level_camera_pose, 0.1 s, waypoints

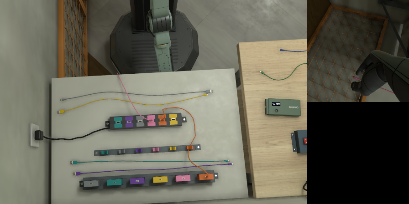R -155 1713 435, -71 38 59, -64 -1 -77, 12, tips 20 34 149, 20 79 150, 8 52 89, -13 48 80. Base. Camera 2269, 0 98 20, 100 0 0
R461928359429538559436499423012t500500500i500500500m500500500r500500500 B500500500

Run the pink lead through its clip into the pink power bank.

R461928359429538559436499423004t500507500i501494500
